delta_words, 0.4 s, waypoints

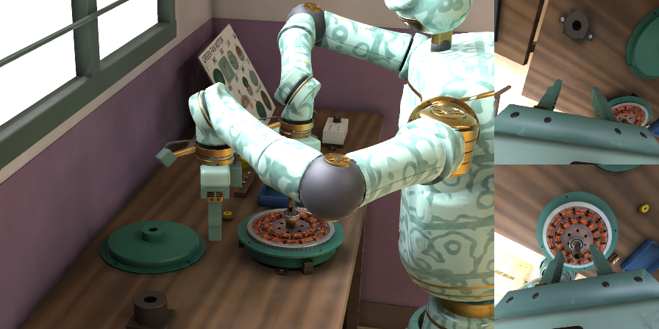R 98 664 1523, -2 100 -2, -54 0 84, 49. L -49 628 1285, -1 100 -2, -5 2 100, 55. Base. Camera 801, 0 37 93, 100 -1 0

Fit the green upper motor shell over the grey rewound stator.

R right 10 up 35 away 47 cw 7 L left 61 down 17 away 113 tipleft 1 open 6 B500500500
